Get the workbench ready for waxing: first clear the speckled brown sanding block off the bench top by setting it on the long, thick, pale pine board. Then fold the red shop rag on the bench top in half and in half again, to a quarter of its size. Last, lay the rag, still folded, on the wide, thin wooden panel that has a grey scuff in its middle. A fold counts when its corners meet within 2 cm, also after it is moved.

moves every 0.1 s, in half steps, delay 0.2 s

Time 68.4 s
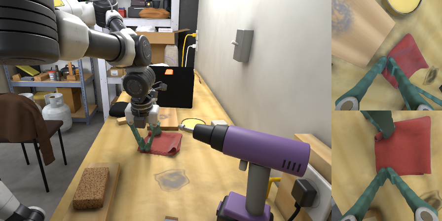C523 R489601405503598520599500483000e452502329 L498603431529593477544466417002e441493503

R496464482518492500540
R496488482527488500540
R495502480532488498540
R493504481532488498540
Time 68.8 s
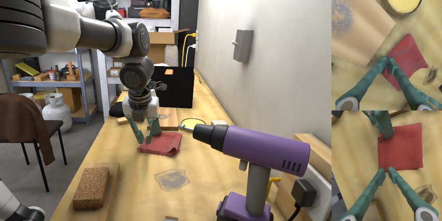C523 R489593402503594533599501488021e453501314 L498602431529593477544466417002e441493503

R493502481532488498540
R493502481534490497540
R492502479534490497500e475544408
R494502478533490495500e474542419
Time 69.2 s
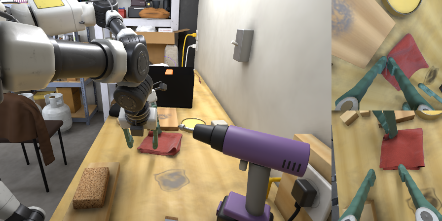C523 R487594398502583555600500497078e450510292 L498602431529593477544466417002e441493503

R493502481530490494500e473542431
R493502486527492496500
R497500488521494497500
R498502492513496498500
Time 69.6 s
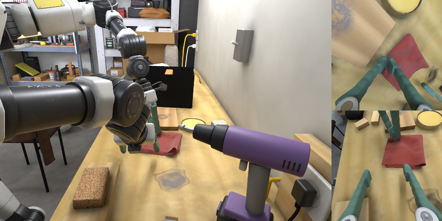C523 R486594394500569573600496504089e445519277 L498602431529593477544466417002e441493503

R501500497506500499500
hold
R498500501
hold
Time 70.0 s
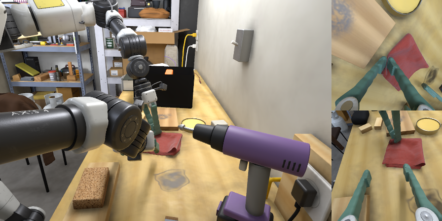C523 R486594393500564577600495504089e443522274 L498603431529593477544466417002e441493503

hold
hold
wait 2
R498494492497500499520 L499488494501500502500
R497484481493500499500 L498474487504500503500
